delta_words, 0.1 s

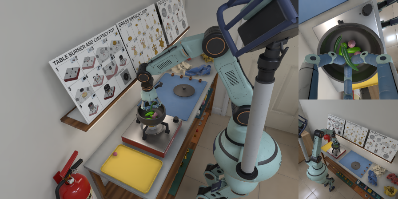R -37 737 850, 7 99 12, 19 11 -98, 14, tips 0 -15 131, 14 8 132, -12 6 131. Base. Camera 1791, -4 62 78, 100 7 0

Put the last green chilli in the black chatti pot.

R right 10 down 32 away 10 tipaway 0 close 14t500503498i492496495m506498497
